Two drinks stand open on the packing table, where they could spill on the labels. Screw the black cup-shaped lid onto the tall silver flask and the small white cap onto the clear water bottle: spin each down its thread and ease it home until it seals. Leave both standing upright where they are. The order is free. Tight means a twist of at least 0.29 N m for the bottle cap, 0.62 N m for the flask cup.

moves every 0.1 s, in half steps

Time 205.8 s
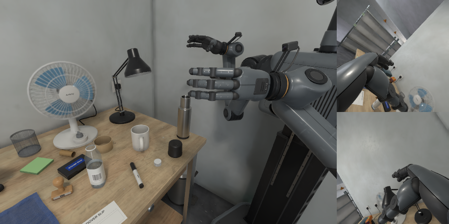C525 R539505462426513434435463566096t517487622i529606624m506607625r482607621e597595456 L524520344418509556557513581096t517513622i529394624m506393625r482393621e622575285

Lr500501500
R490494484490492486500t500506502i499494501m500494500r501494500 L496502499t500495502i499506501m500506500r501506500
R476488461476480463500t500511502i499489501m500488500r501488500 L488506501t500489502i499511501m500512500r501512500
R463484441466474447500t500512501i499489501m500488500r501488500 L482508502i499508501m500512500r501512500
R456484431463474441500t500512500i499488500m500488500r501489500 L478510503499500502500t500494500i500505500m500505500r500505500
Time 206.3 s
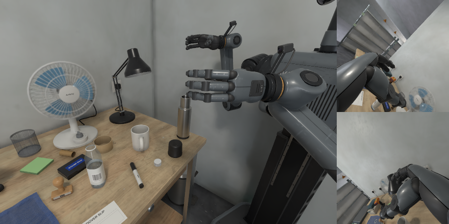C525 R534503453442518421419496559079t517499624i528594625m506595625r483594621e599586473 L521521345418509556557513581081t517502624i528404625m506405625r483406621e621576285

R451488420461476442500t500510500i499488500m500488500r501488500 L475510500t500497500i500504500m500504500r500503500
R446490408461478442500t500511500i499489500m500488500r501489500 L475512498500502502500t500499500i500501500m500501500r500502500
R442492401458482440500t500507500i500498500m500498500r501494500 L475512498t500492501i500504501m500504500
R440496402458486438500t501520498i499491499m500496499r500496500 L473514499498502500500t500498500i500501500m500501500
R440498402458488440500t500502500i500498500m500497500 L471514501t500495500i500503500m500502500e492496500
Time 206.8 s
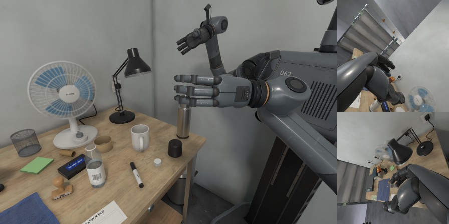C525 R521501430465513407424553536052t517514624i527582625m506584624r484582621e587560494 L515524345418508557558514580072t517497624i528409625m506408625r483407621e620576287

R442500399456490441500t500507500i500494500m500495500 L469514502499502502500t500488500i500507500m500504500e490496502
R442502399456494441500t499493500i500502500m500499500 L467514500t500499500i500500499m500501500e491498504
R441504397456496441500 L467516498499502502500t500506499i500497499m500498500
R443506395454498441500m500501500 L469514500
R447506396452500442500t500498500 L469516500500504500500i500498500
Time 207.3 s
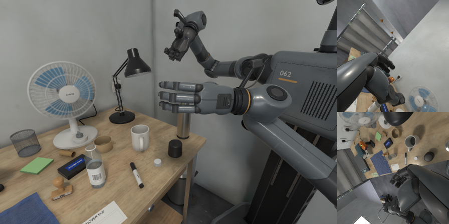C525 R504502399472490405471596498052t516513623i527580625m506581624r484581621e571541496 L506528345419508559559517579073t517498624i528408624m506408625r483408621e617576288

R450508399452504442500 L469514500498504500500
R454508400454508441500 L468514498499504502500
R460510405454512441500 L468514498499504502500
R467510409455516443500 L467516498498504500500e488494501
R473512416455520443500 L467514498500504500500e485492500
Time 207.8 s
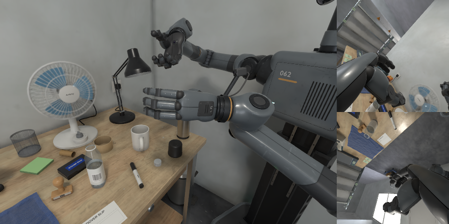C525 R493505376454474415517591463052t517512623i527581625m506581624r484581621e559526491 L497532345421508561562518577075t517499623i528408624m506408625r483408621e614575290

R477512423455522443500 L468514498500504500500
R480516437457524445500 L468514498498504500500
R480518453461528444500 L468514498498504499500
R481520464463528441500 L468514498498506499500
R481520472464526441500 L468514498498506500500
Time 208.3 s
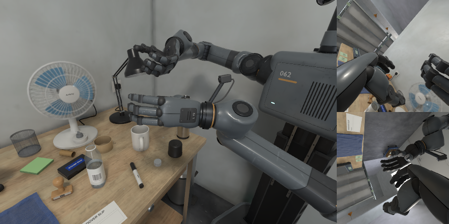C525 R485511362423480440543553427052t517512623i527581625m506581624r484581621e552515485 L489536344424509565565519573075t517499623i528408624m506408625r483408621e611574291

R482520478466524440500 L466516496498506500500
R482520484468522440500 L466514496498506499500
R479520489472520437500 L468512496500506498500e484484500
R478520495473518435500 L468514498500506498500
R479518497476518438500 L470514497498504499500
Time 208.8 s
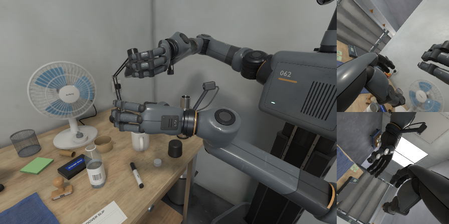C525 R479517359410515459542504410052t517512623i527581625m506581624r484581621e548507480 L480540343428510569569519569075t517499623i528408624m506408625r483408621e606571293

R483518498480518443500 L474512496498504499500
R485514498481518451500 L476510496500504498500
R487514497483518457500 L478508495500504498500
R491512496484518463500 L481506497500504498500
R493512498487518466500 L481508497500504498500
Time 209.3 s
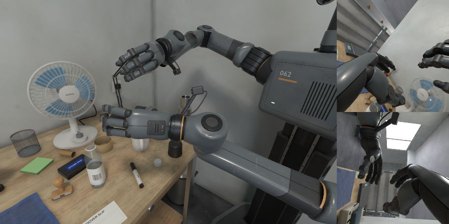C525 R475523359419549468519470407052t517512623i527581625m506581624r484581621e547497475 L473543342432512572573519566075t517499623i528408624m506408625r483408621e603569294

R495512497487522464500e501464481 L481508497498504499500
R497512495486534460500e502458477 L476510496497504497500
R499516496489544455500e499458471 L472510495499506494500
R506516499490550453500e497464470 L468512496499506494500
R511520503492554451500e491476473 L467514494499506494500
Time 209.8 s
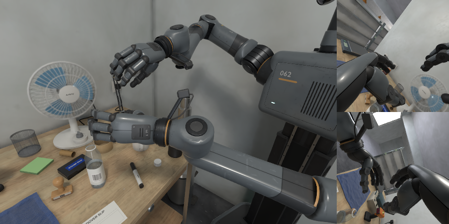C525 R474527359434573484477460411052t517512623i527581625m506581624r484581621e547487469 L466546342435515575576517562075t517499623i528408624m506408625r483408621e598564294

R515520511494556450500e487486472 L466514496497506495500
R518522514496556452500e484490471 L466512496497506495500
R521526517497560455500e484488469 L466512496498506492500
R522530521495564462500e487482466 L467512494498504492500
R522534523494566467500e491480465 L470510495498502492500
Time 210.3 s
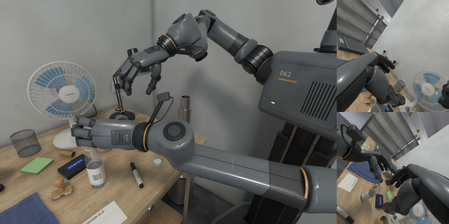C525 R481535365472596506417479448052t517512623i527581625m506581624r484581621e544483461 L456550340441521578581513557075t517499623i528408624m506408625r483408621e591555296

R523538525494566468500e491482465 L473510499499500490500
R524544529491568473500e490486468 L476504502500496485500
R525550533491572480500 L479502505502492483500
R524556537490572486500 L484502508502490485500
R524560537491572490500 L485504512503492487500
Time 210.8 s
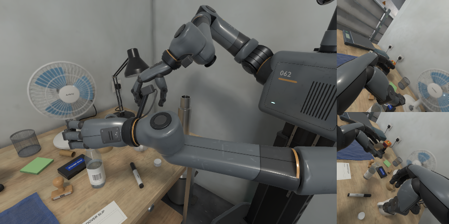C525 R488549373497600506401496510052t517512623i527581625m506581624r484581621e541480454 L450551342440526576579502561075t517499623i528408624m506408625r483408621e585544298

R522564540490572494500e488502476 L485504516
R520568540489570499500e488504478 L488504517500498498500
R516572531492548500500e485512483 L489506515
R509568520496524501500 L489502513
R505542511 L494502510
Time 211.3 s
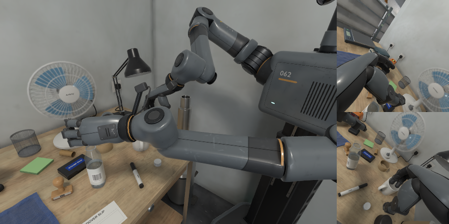C525 R492567381500600500415500552052t517512623i527581625m506581624r484581621e537482449 L447552346440528575578500562075t517499623i528408624m506408625r483408621e582543303

R503514503500502500500
hold
R501498498
hold
hold
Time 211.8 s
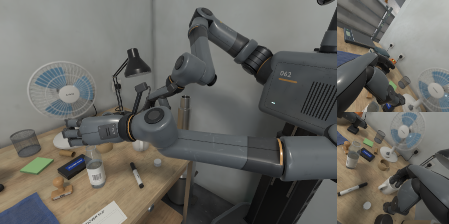C525 R492567381500600500415500552052t517512623i527581625m506581624r484581621e537483449 L447552346440528575578500562075t517499623i528408624m506408625r483408621e582543304

R500504500 L498502500
R500512500e500510498 L500510500e500516502
R500524500e500524500 L502524500e500530502
R500536500e500536500 L500538500e500538500
R500546500e500544498 L500546498e500546502
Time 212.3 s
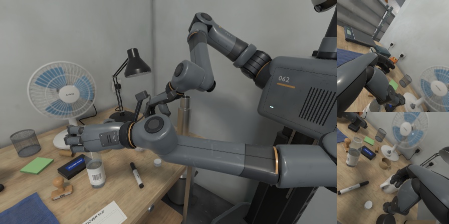C525 R492572381500600500415500552052t517512623i527581625m506581624r484581621e537488449 L447557346440528575578500562075t517499623i528408624m506408625r483408621e582548304

R500552500e497546497 L500552500e501552504
R500548500e498544499 L500548500e501546504
R500542500e500540500 L500542500e500540502
R502538500e500540500 L500538500e500540500
R502536500e502540501 L500538500e500540498
